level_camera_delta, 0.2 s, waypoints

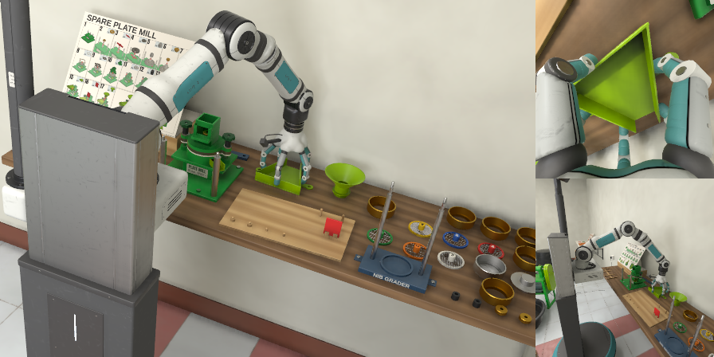R 201 1090 1784, 0 100 -1, 40 1 92, 116, tips 0 -71 147, 63 -18 146, 39 50 147, -39 51 147, -64 -18 147. Base. Camera 1119, 7 53 84, 99 -13 0

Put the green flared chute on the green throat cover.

R493470496500499500485t500516500i479501499m485488499r516488499l521500499 B500500500
